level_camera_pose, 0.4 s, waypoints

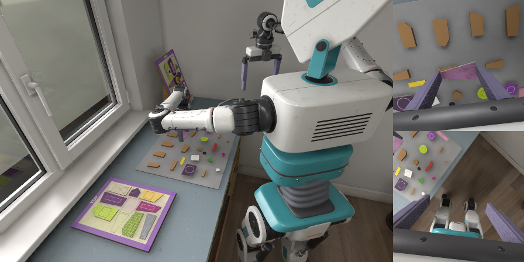R 259 439 935, 0 100 0, 98 0 20, 128. L -97 752 1002, 0 100 1, 32 -1 95, 79. Base. Camera 1590, -2 59 81, 100 4 0
R565610484500600500598500520128 L476688500500600501532499595079 B500500500

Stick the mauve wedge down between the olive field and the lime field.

L459683467500600500532500595075
